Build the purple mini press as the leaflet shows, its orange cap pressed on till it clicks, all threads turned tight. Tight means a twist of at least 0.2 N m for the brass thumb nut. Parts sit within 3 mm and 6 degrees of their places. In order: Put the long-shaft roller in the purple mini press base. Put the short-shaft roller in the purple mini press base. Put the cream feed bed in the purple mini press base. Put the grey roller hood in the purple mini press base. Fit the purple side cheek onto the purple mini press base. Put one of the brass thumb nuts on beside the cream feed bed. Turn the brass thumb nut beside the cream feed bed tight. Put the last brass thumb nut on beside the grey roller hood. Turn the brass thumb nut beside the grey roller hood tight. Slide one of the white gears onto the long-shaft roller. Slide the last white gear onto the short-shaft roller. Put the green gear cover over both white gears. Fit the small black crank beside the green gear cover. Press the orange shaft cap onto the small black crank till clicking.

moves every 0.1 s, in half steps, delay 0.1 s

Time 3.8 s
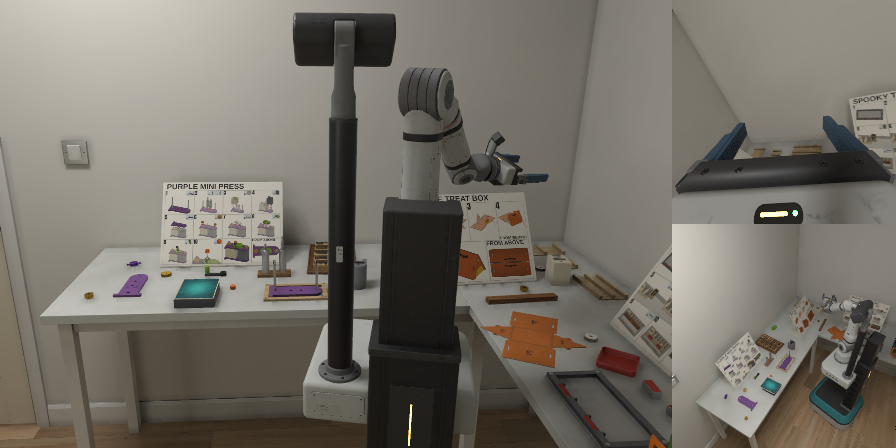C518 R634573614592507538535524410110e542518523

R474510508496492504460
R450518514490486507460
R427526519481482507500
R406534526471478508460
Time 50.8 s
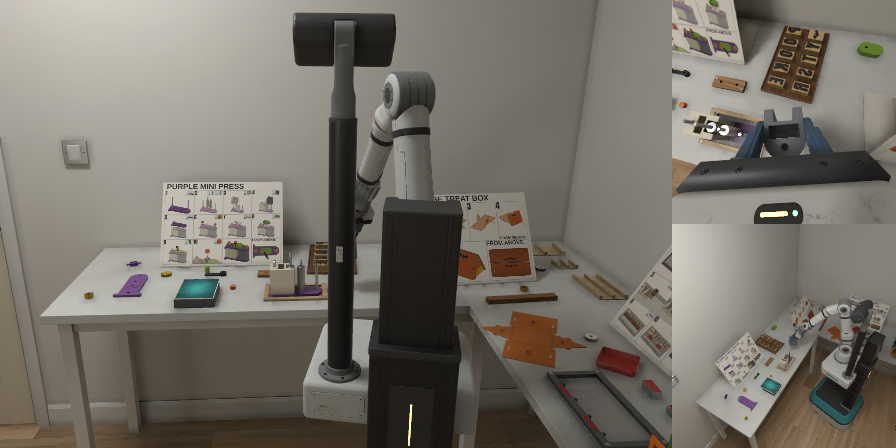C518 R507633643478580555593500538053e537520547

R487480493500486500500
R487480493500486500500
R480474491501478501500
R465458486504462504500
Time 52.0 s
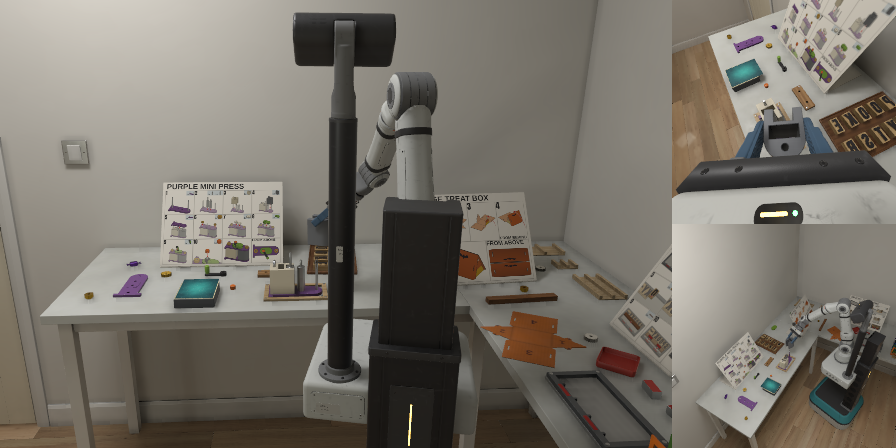C518 R484621636430569518525500597053e538522553

R466522493501452501500
R473526495500460500500
R482528495499472499500
R492526497499484499500
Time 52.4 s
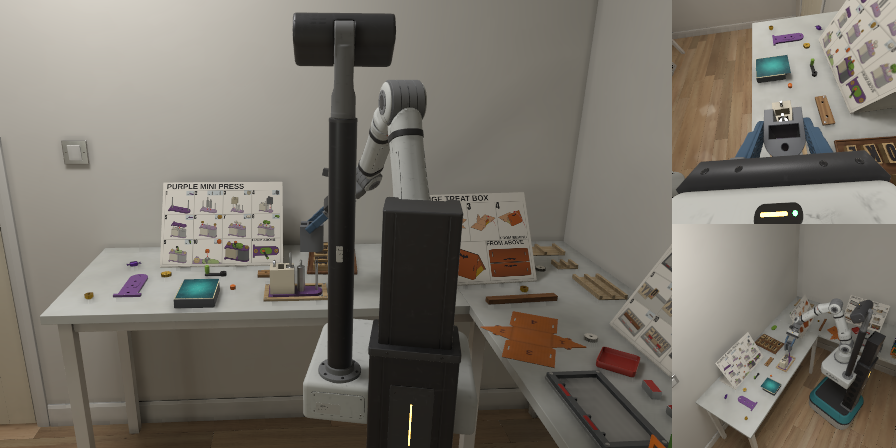C518 R478626635427569497496500600053e535527566

R496518498
hold
hold
hold
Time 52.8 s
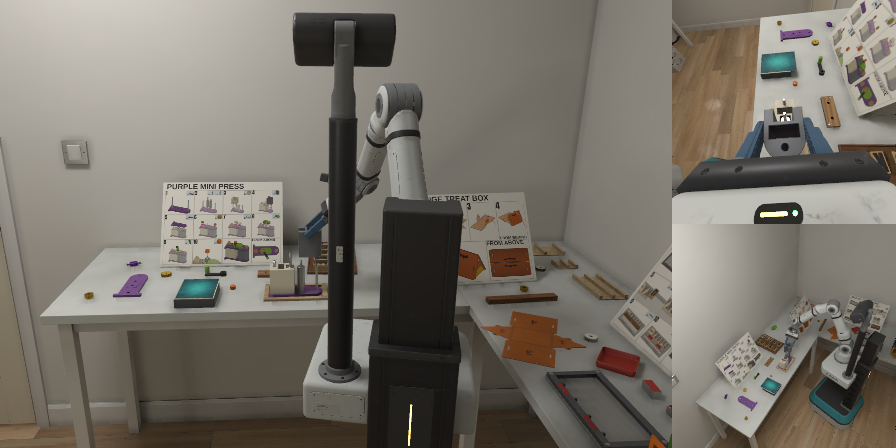C518 R478629634428569495493501600053e534528568

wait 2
R500502500
R501504499
R501508499
R500508500
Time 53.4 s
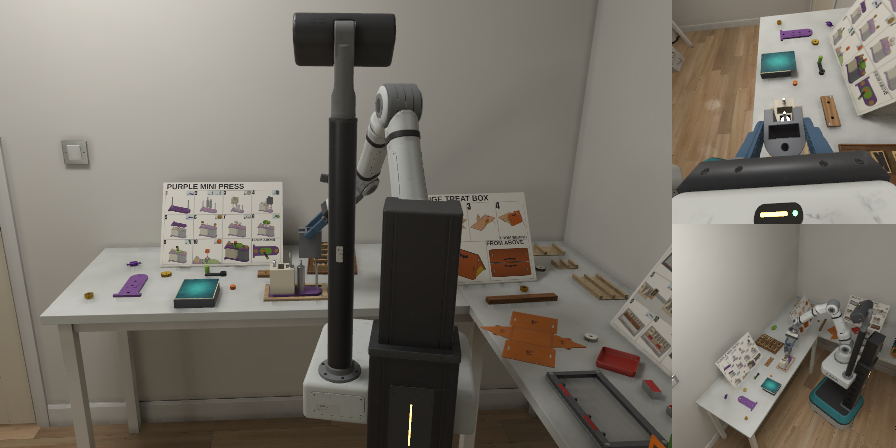C518 R478630634428569495493500600053e534528568

R500510500
R500510500
R500510500
R500508500
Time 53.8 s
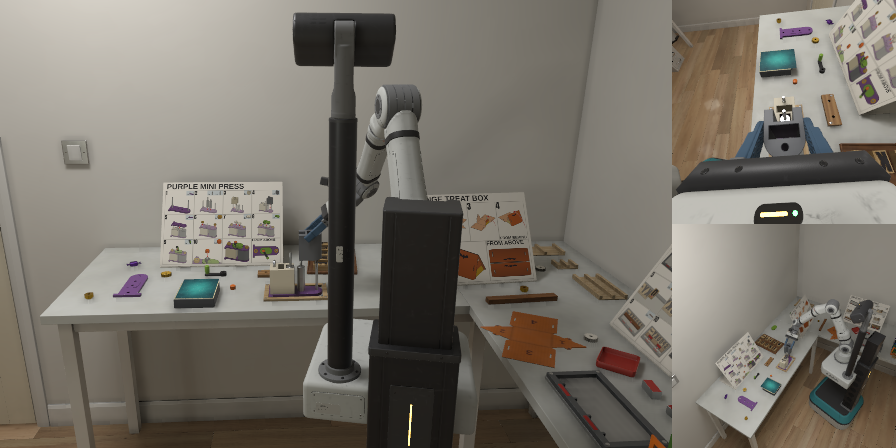C518 R478632634428569495493501600053e534529570

R500510497
R501510499
R500510500
R500508500
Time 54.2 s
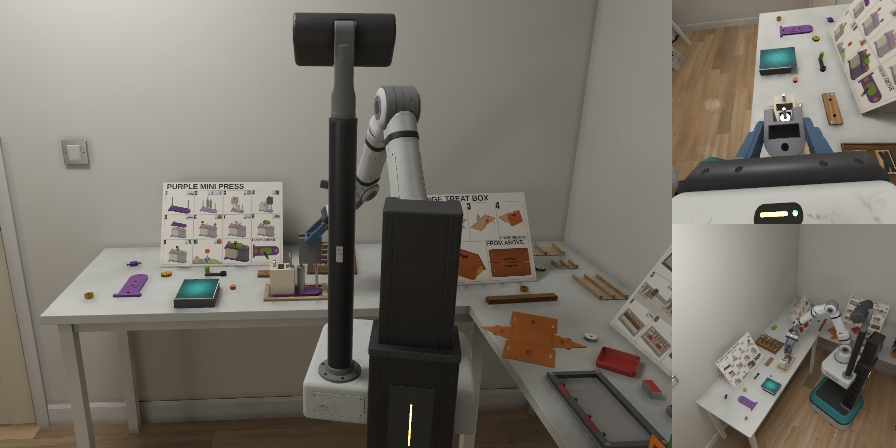C518 R478634634428569495493501600053e534529571

R500510500
R500510500
R500510500
R501510499
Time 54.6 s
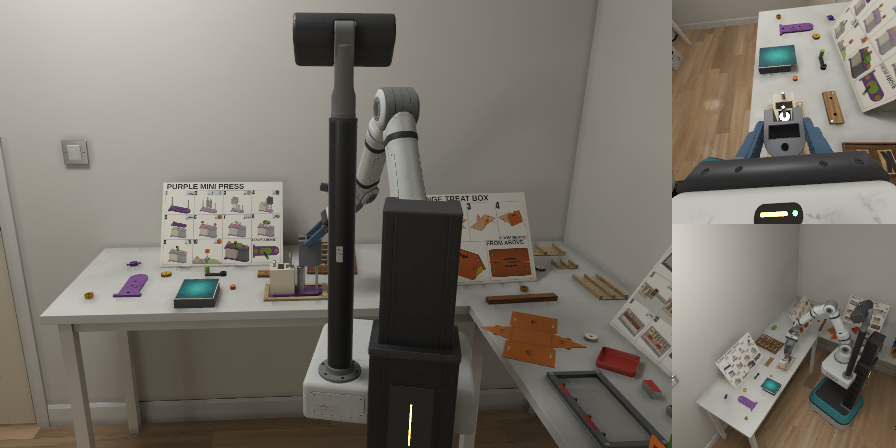C518 R478636634428569495493501600053e533530573

R501512499
R499512501
R500508500
R500508500
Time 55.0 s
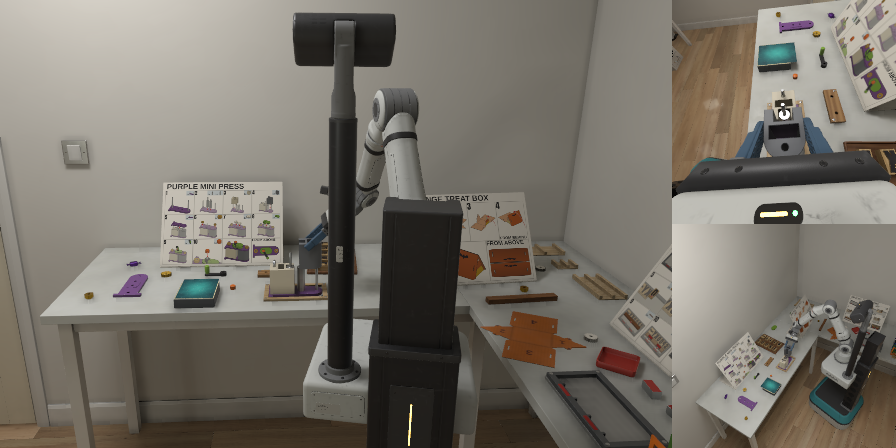C518 R478639634428569495493501600053e533531574

R500508500
hold
hold
hold
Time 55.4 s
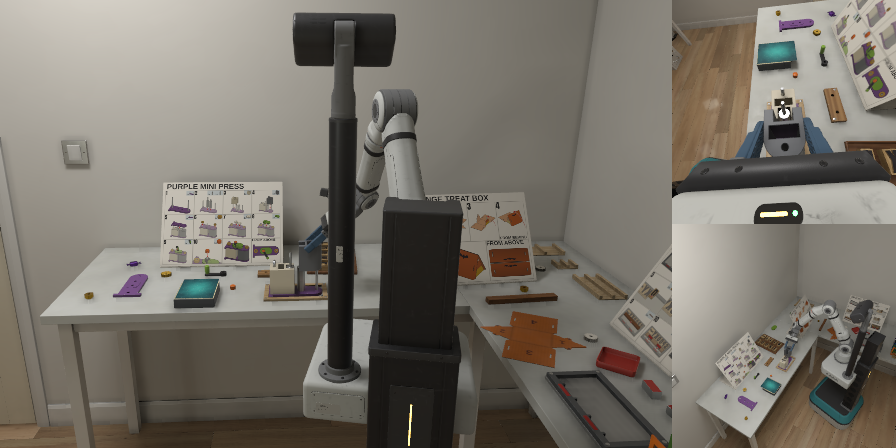C518 R478640634428569495493501600053e533532575

R501512499
R500526500
R500540500
R500546500
R501550499
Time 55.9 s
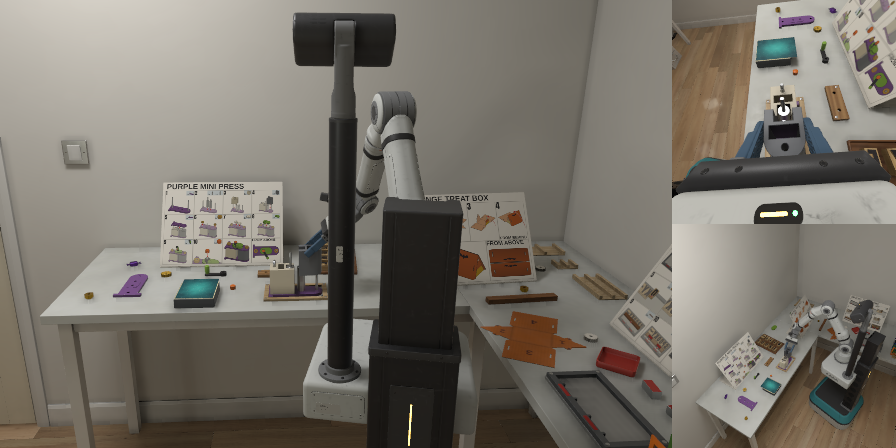C518 R478646634428569494493501600053e532535580

R501550499
R500542500
R500532500501500499500
R500520500
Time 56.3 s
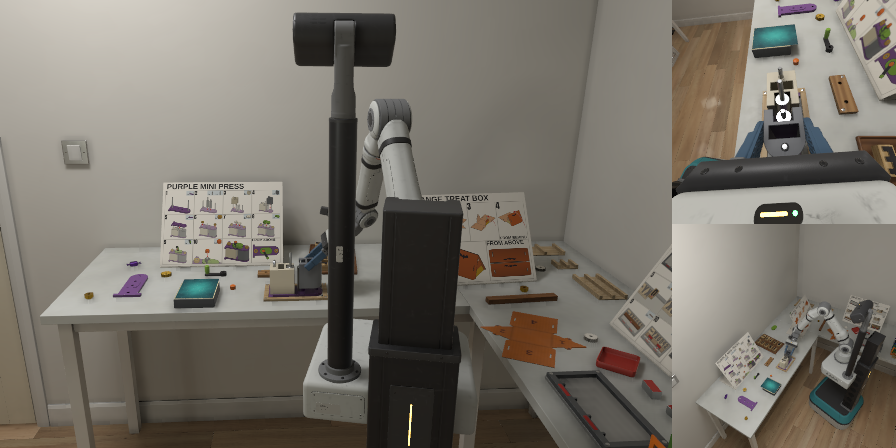C518 R478656634428569494493501600053e530539586

R500512500
hold
hold
hold
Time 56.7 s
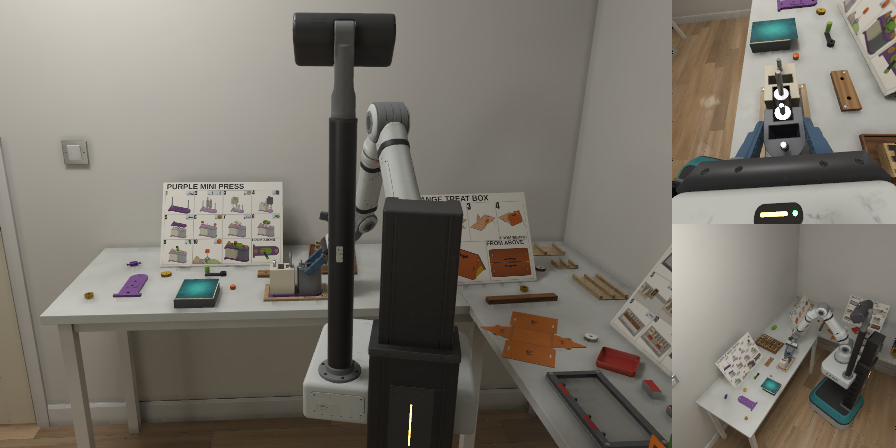C518 R478658634428569495493500600053e530540587

R500500500500500500514
hold
hold
hold
R501500499
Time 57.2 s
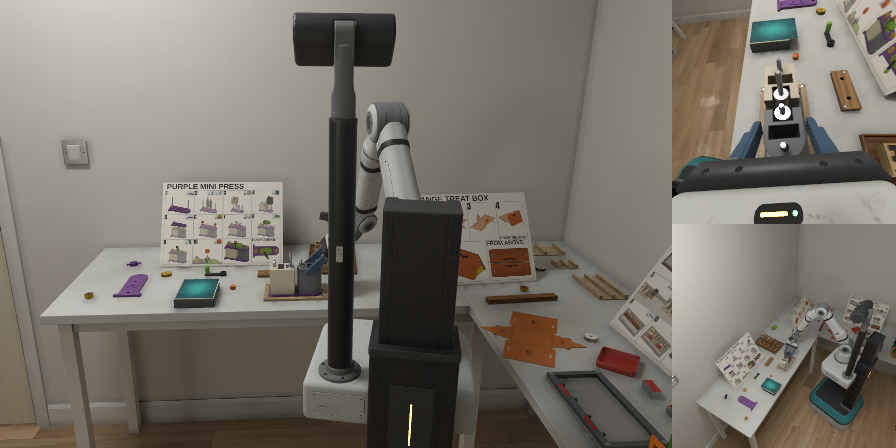C518 R478658634428569495493500600067e530540587

hold
hold
hold
R500482500
R499460501500500500515
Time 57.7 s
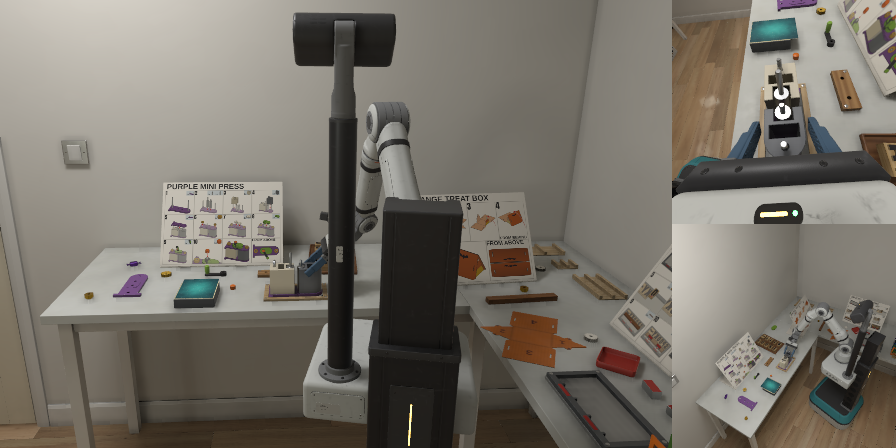C518 R478657634428569495493500600067e530539586

R496436504501506501500
R488426511500516503500
R474426525500536503500
R458434540500552503500
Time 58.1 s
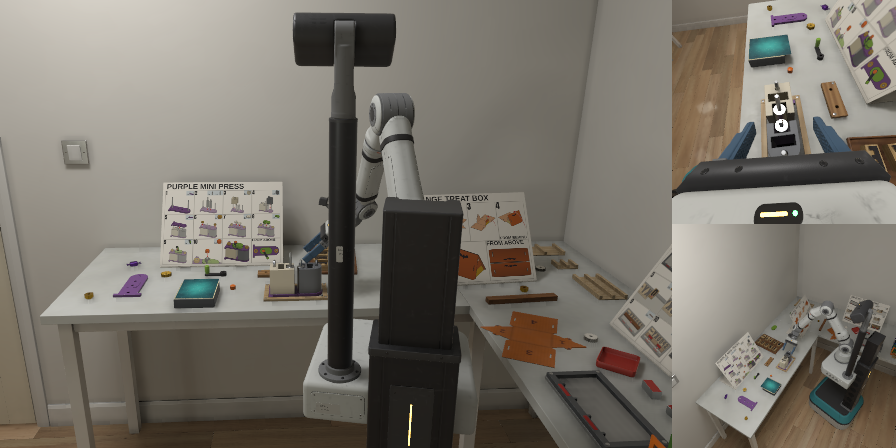C518 R475643637427568504506500600082e531532576

R449452545501554504500
R451470544500548503500
R458488537501536501500
R468496527503524500500
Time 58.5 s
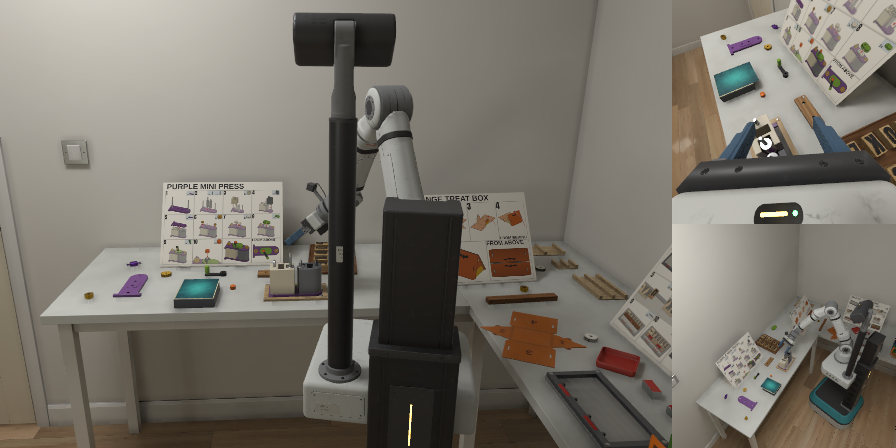C518 R465636646432567529539500592082e527529569

R483502514500512500500
R496500504500504500500
hold
hold
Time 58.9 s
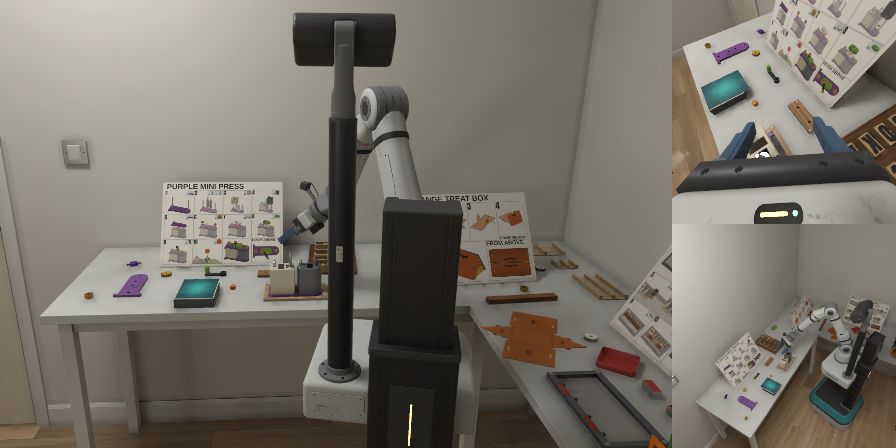C518 R463636647433567533544500590082e526529568

B499500501
B492500510
R500500500 B479500525
R497498494 B467499544
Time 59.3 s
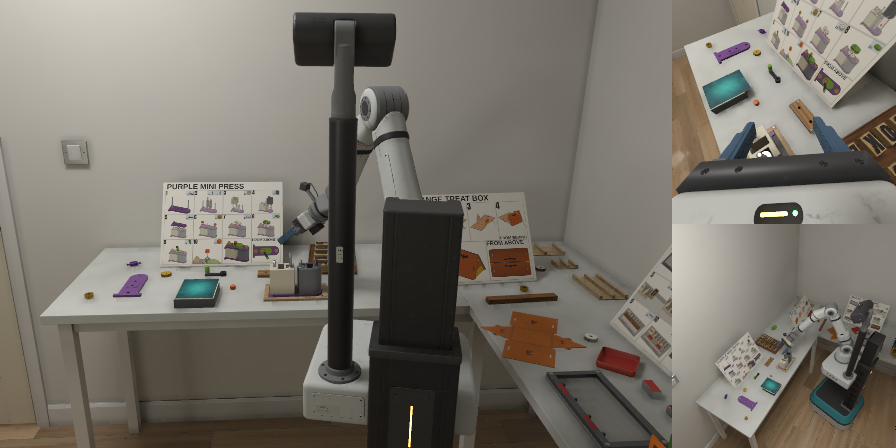C518 R461637643433567531542500591082e525529564

R496496493 B461499556
B461500561
B469500559
R500500500 B482500545
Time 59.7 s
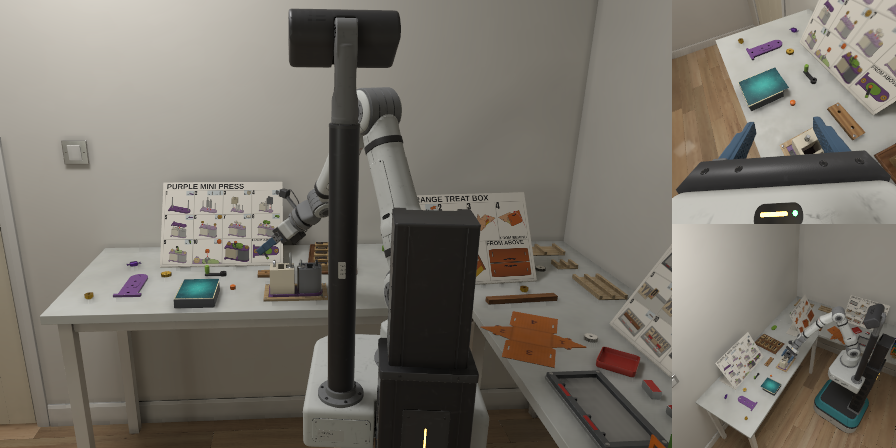C518 R446636618430567525533499594082e518529547

B497500534
R500504506 B508499525
B517499526
B526499532
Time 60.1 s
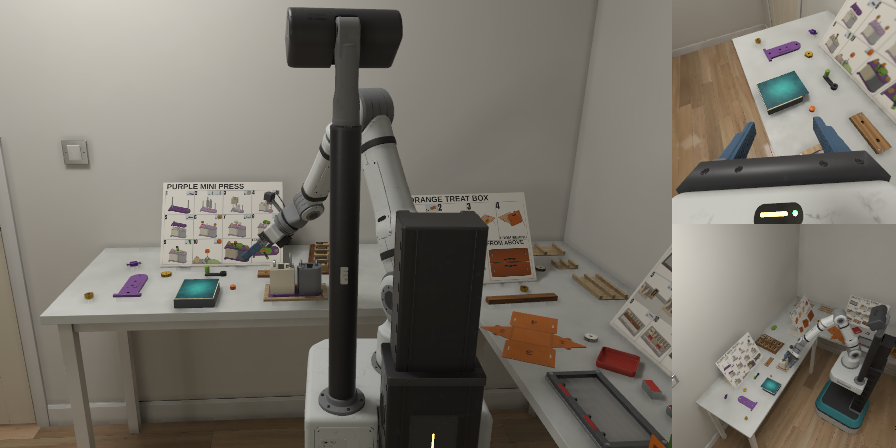C518 R439636614429567521527499596082e514529548

B533500541
B540500548
B546501556
R497502500 B550502561
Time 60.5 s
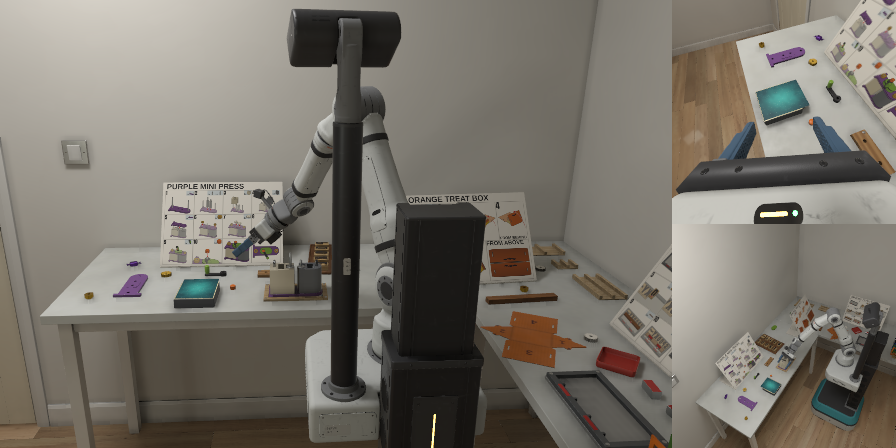C518 R428636621427567515519499598082e509529561

B551503565
B551505568
B550507563
B547508557
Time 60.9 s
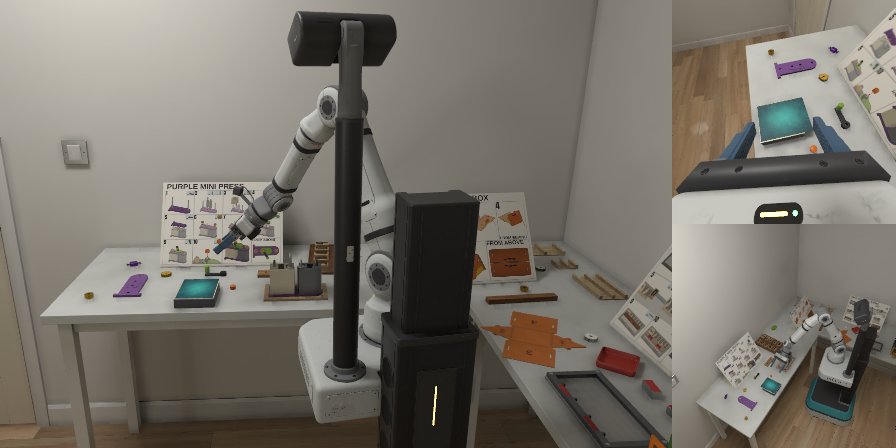C518 R410637625426567504505500600082e499529577

B542509548
B535510533
B527511519
R503498500 B518512506
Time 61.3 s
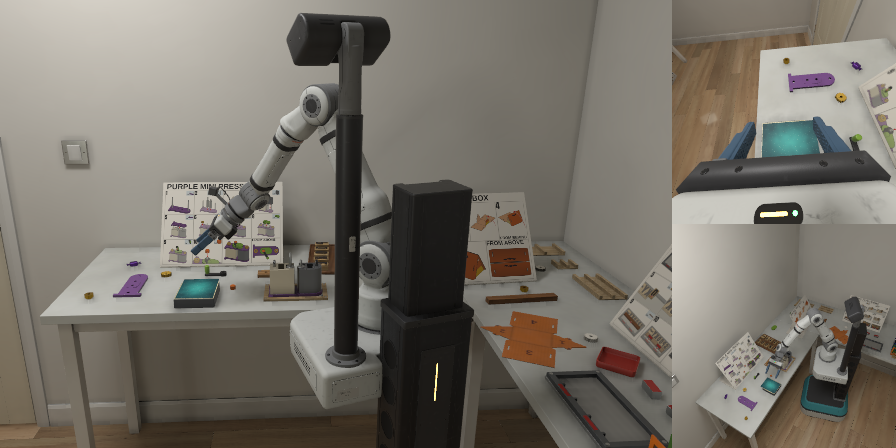C518 R395637623426567494492500600082e490529587

R504498502 B509513495
hold
R501498499
hold
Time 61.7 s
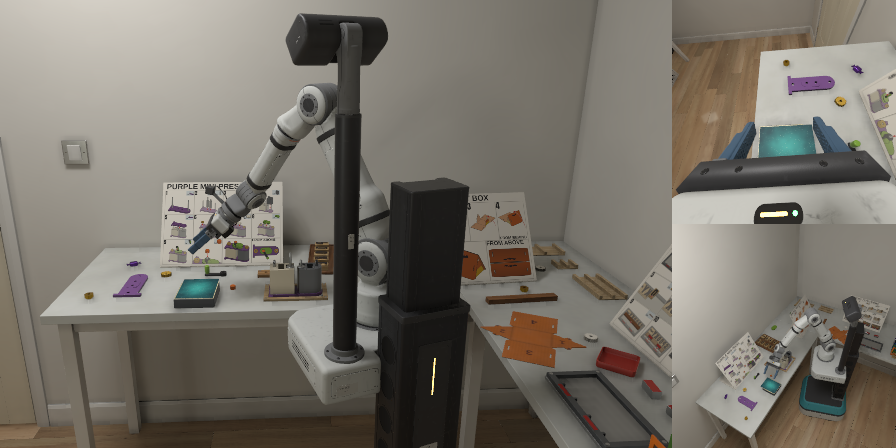C518 R395636625426567494492500600082e489529589

hold
hold
hold
hold
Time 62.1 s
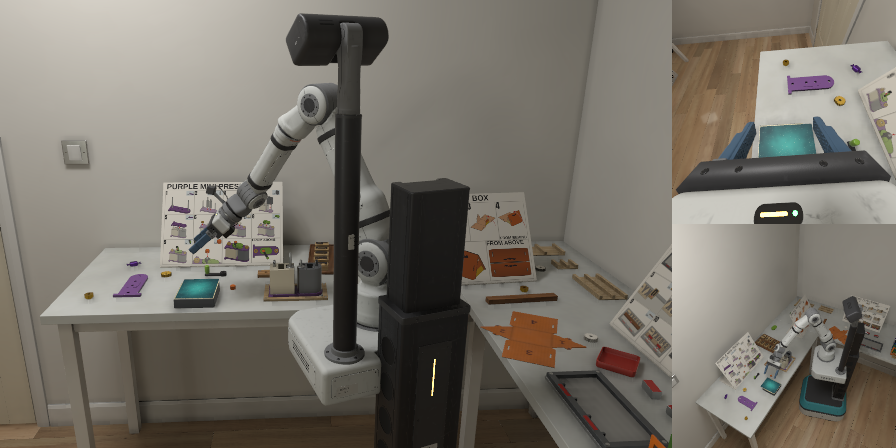C518 R396636625426567495492500600082e489529589

R486494505500508500500 B500500500
R469488510500518497500
R450482511499528496500
R436482522499538496500
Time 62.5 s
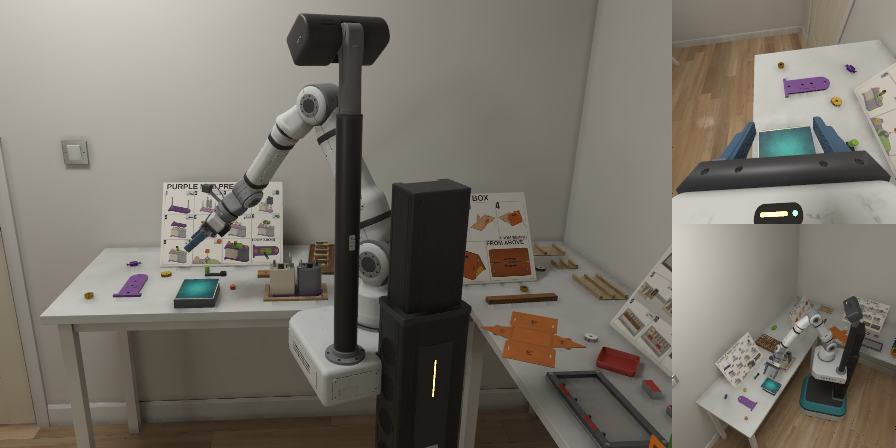C518 R390634626427568503504500600082e488530586

R424486525499546496500
R423490520499550496500
R436496516500542500500
R457502513500530500500
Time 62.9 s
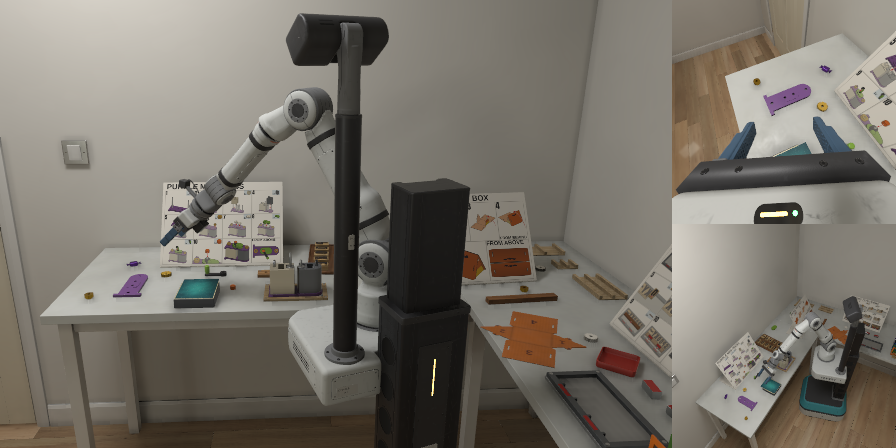C518 R375633632433570525535500594082e479533584

R471504508500524500500
R471504508501520501500
R471506508501520501500
R469508508503522503500
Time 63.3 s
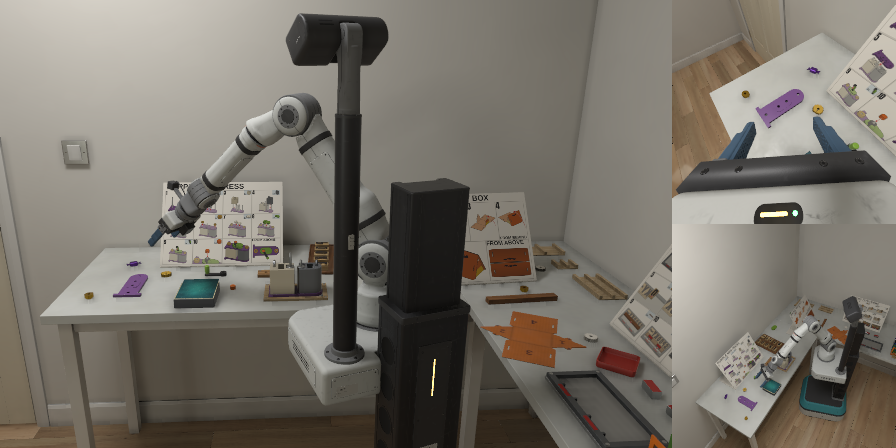C518 R369634633437569535549500587082e473536583

R454520510504536504500
R437534512504550504500
R432546512504558504500
R436548511505560506500
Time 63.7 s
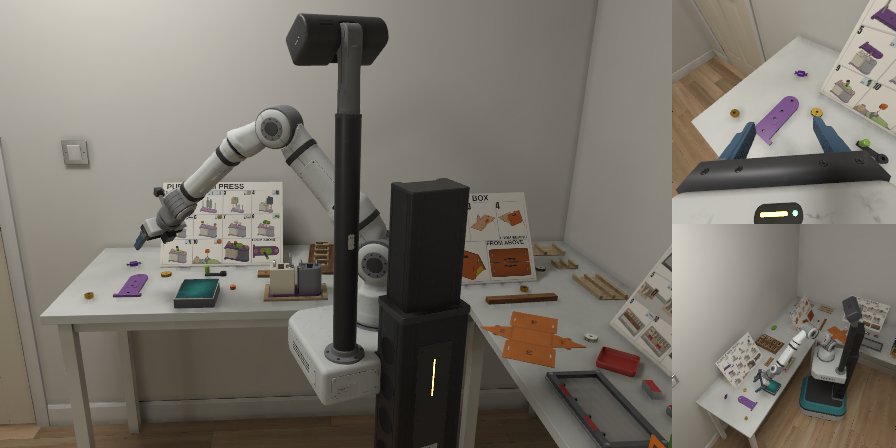C518 R358640636450567555574500567082e459546580

R442550508507560504500
R447550506508558503500
R455546501507554502500
R463542499507550502500
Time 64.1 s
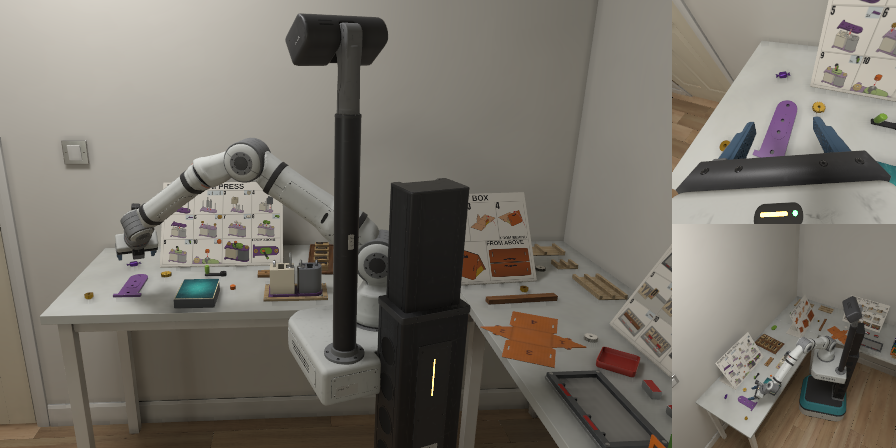C518 R347650637476562574595500531082e441568577

R473542498504542502500
R482542498504532502500
R492532500503518500500
R496522498
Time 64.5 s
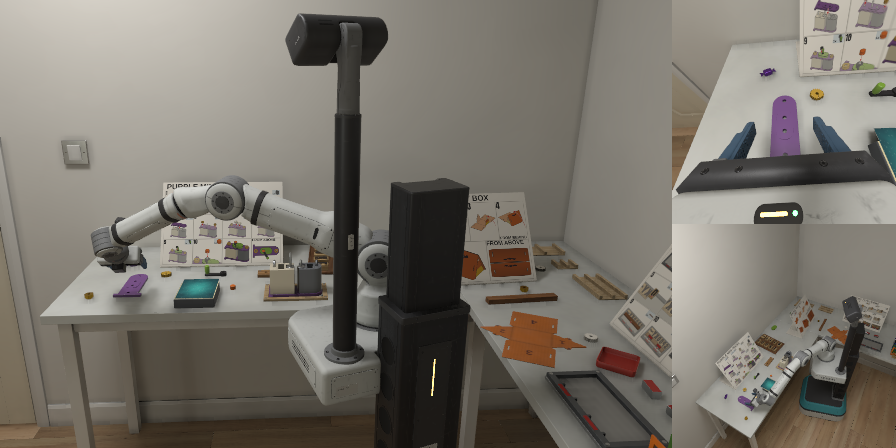C518 R342658637494560580600500508082e431589575

R500510500
R500504500501500501500
hold
R500498500500500500500
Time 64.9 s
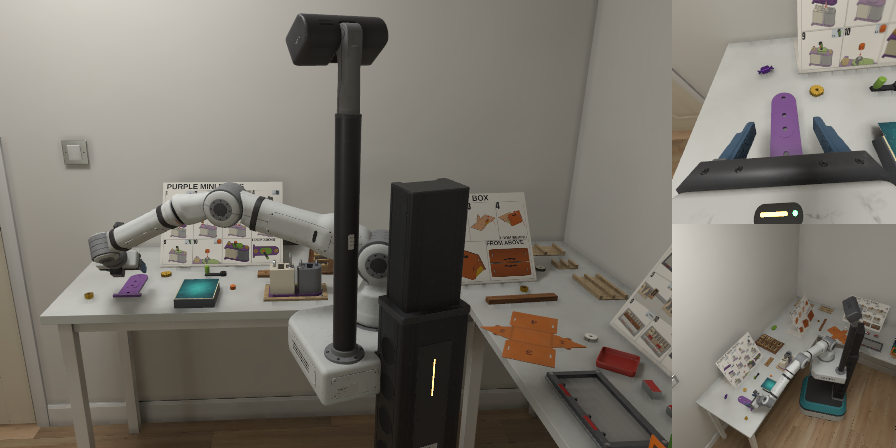C518 R342660636494560580600500507082e431590575

hold
hold
hold
R500508511
R498520524500502500500
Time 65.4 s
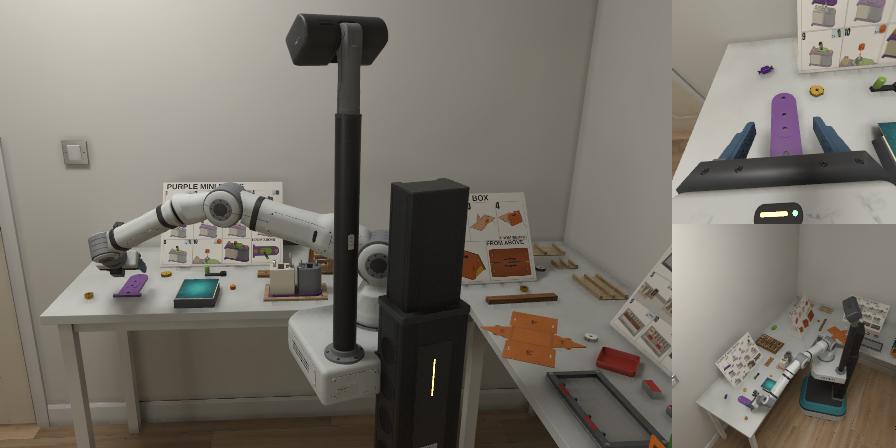C518 R342660637494560580600500507082e431591575

R497540538
R496554542
R496554537
R498546527
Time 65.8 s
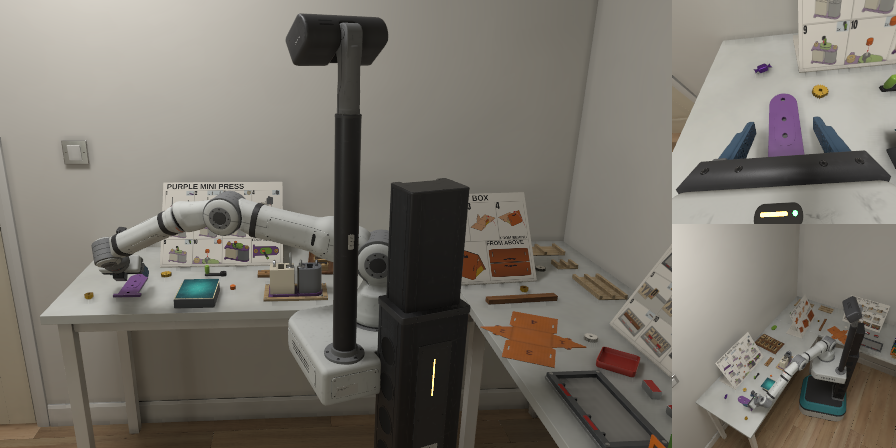C518 R342668644495560580600500506082e429601580

R498532513
R500520508
hold
hold
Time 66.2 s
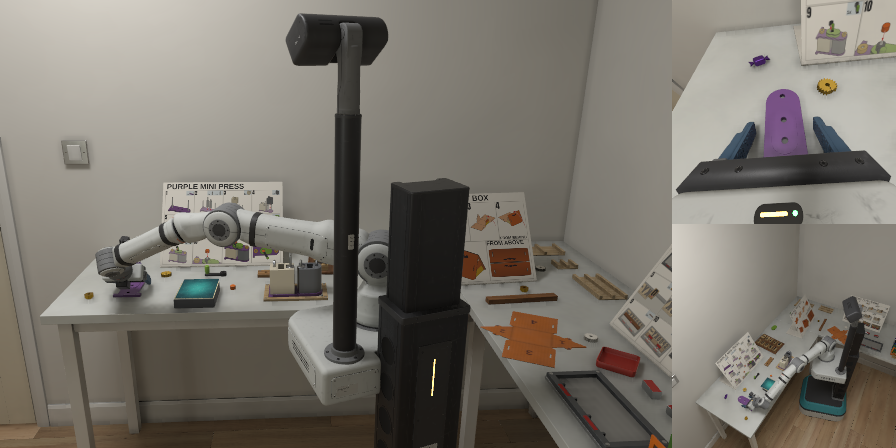C518 R341675647495560580600500506082e429606581

hold
R500500500500500500460
R500500500500500500460
R500500500500500500460
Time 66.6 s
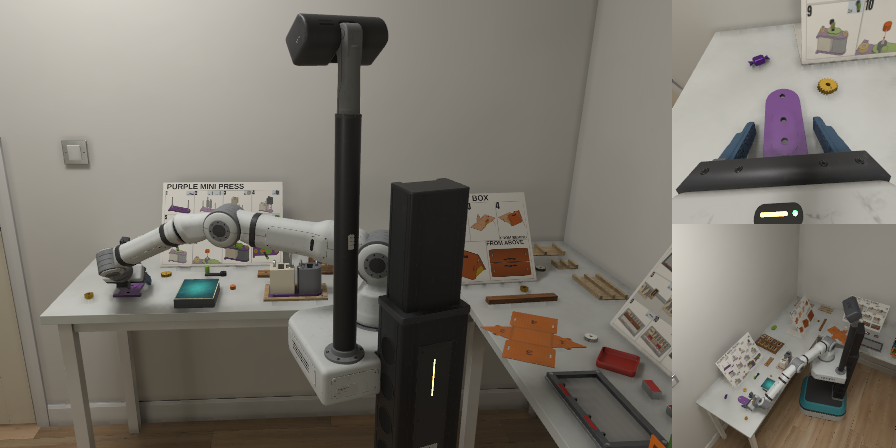C518 R341675647495560580600500506075e429606581

R500498500500500500460
R500500500500500500460
R500500500500500500460
R500500500500500500490
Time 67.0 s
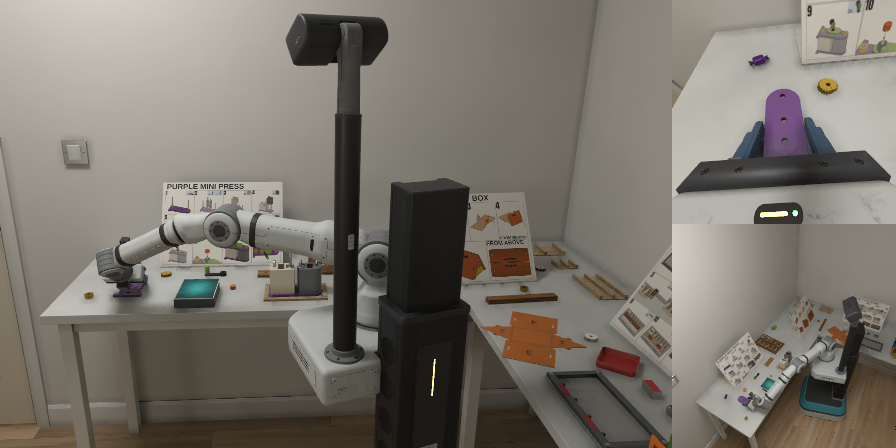C518 R341675647495560580600500506057e429606581

R500500500500500500490
R500500500500500500490
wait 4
R506484500500502500500
R516468499500506500500
R542454501500516500500
R569454503500526500500
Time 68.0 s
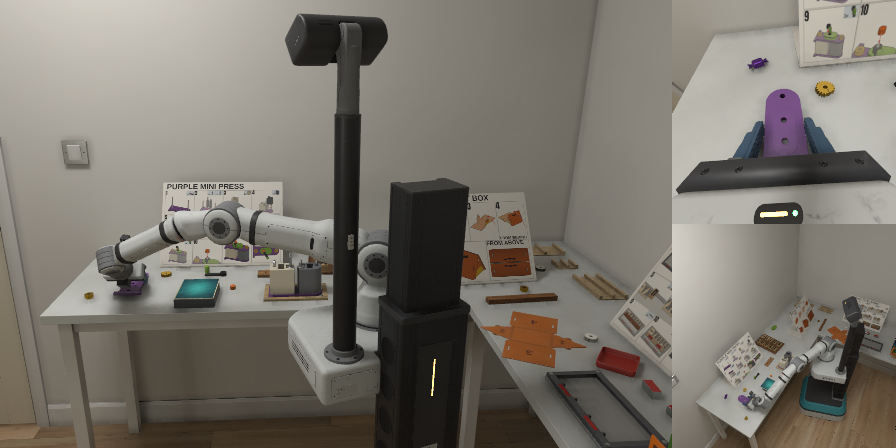C518 R345669647499560580600500501057e430599581

R597454507500536500500
R617456505500544500500
R627458504500548500500
R629460502499548499500
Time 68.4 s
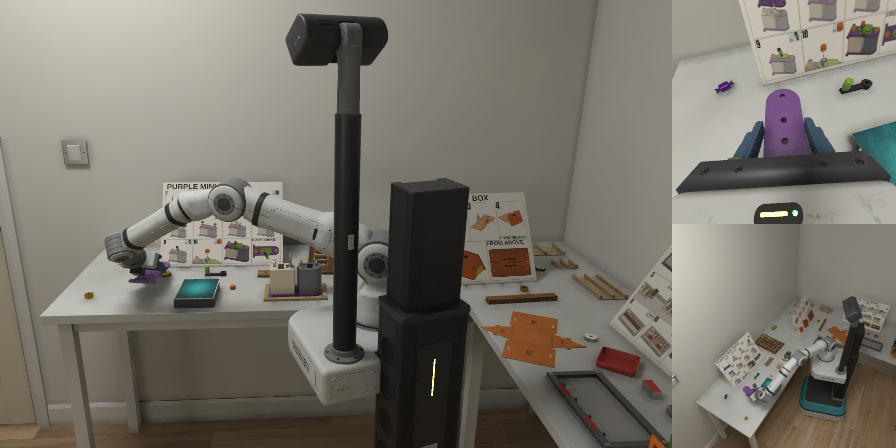C518 R364662648518560578597501478057e435582582

R630460504499550499500
R630460504499550499500
R629460500500548497500
R629460500500548497500
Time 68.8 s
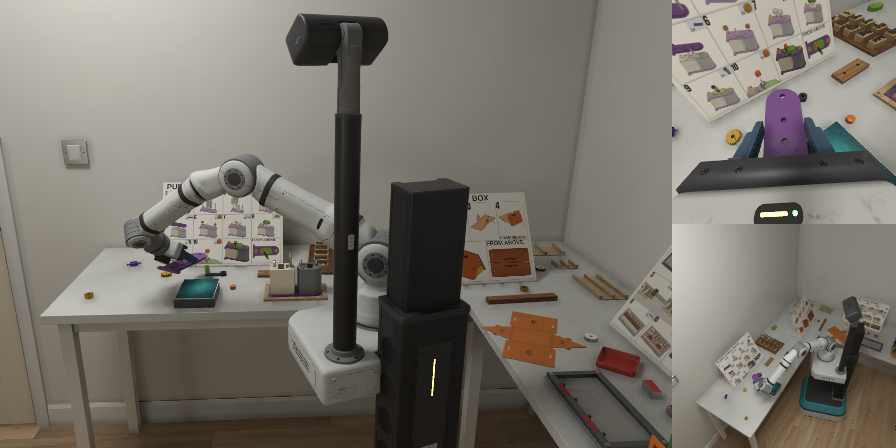C518 R391654649543560568584500447057e443569586

R627460498500548500500
R626462499500550500500
R626460497499548499500
R625460498499548499500
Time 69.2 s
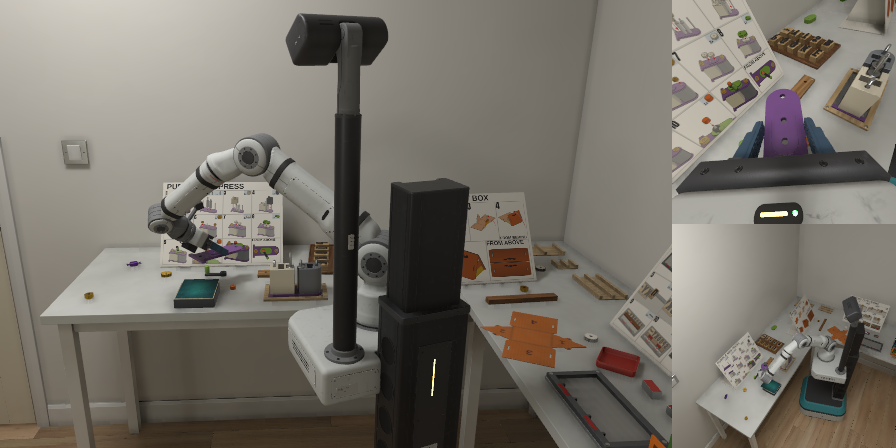C518 R417646649563560550562501422057e453557591

R623460497499548499500
R623462497499548499500
R616466495499546499500
R606470496500544500500
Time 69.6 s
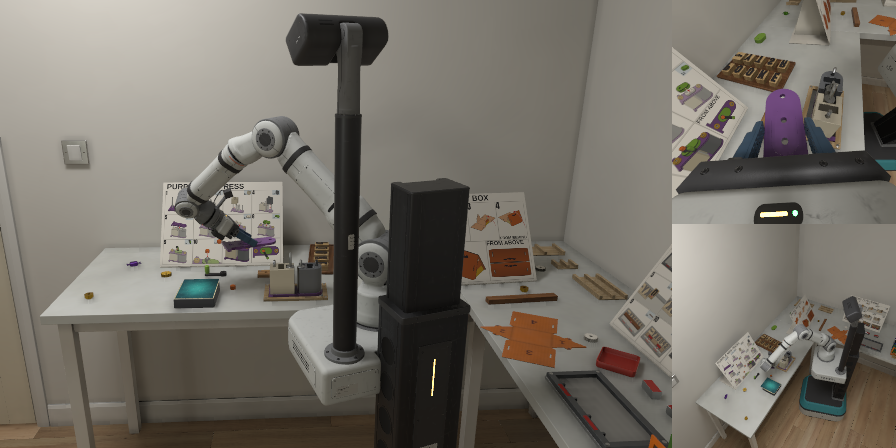C518 R442638649576560527533500406057e465547596

R588482497501536499500
R568494499501528499500
R541506500499518499500
R521512499499510499500
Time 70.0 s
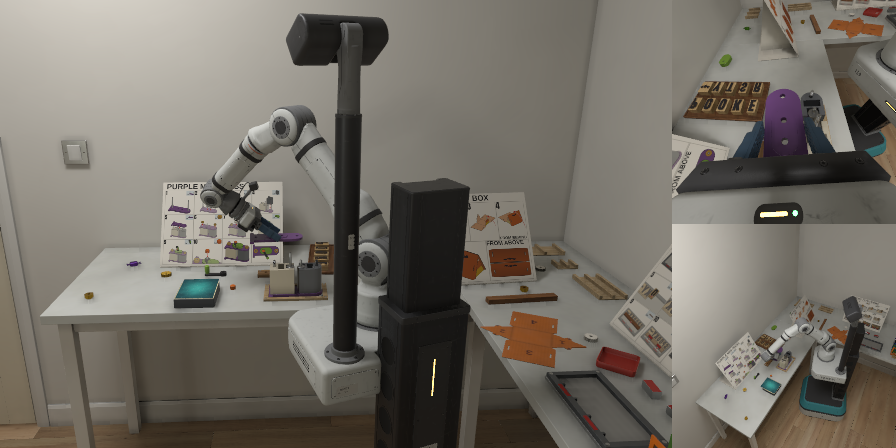C518 R459635648580560509510501401057e472544600

hold
hold
R500500500
hold
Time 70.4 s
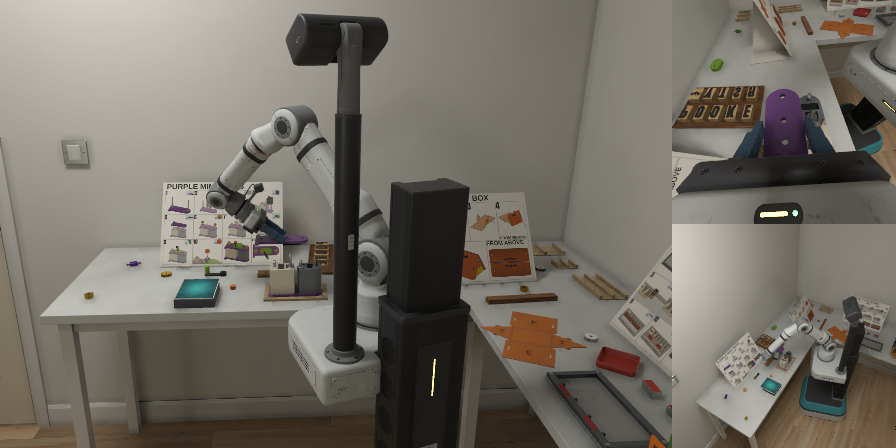C518 R460637648580559506508500400057e472544600

hold
hold
R510500485
R524502470
R540504449
